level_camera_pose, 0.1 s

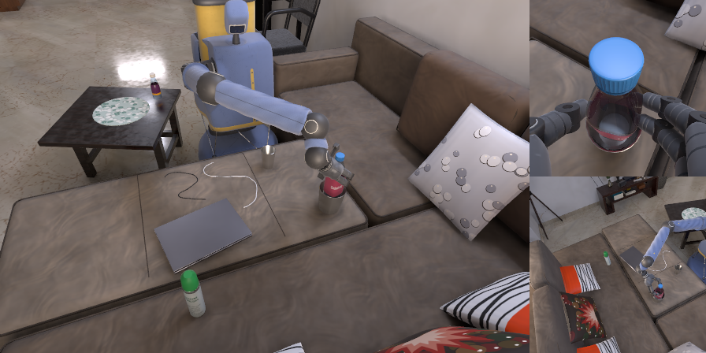R 288 830 913, 43 74 52, 76 1 -65, 62, tips 0 -47 177, 15 39 178, -15 36 178. Camera 1018, 1 68 73, 100 -1 0
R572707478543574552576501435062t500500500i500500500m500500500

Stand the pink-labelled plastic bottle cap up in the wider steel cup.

R572715478543574551576501435047t500510499i500492499m500493499
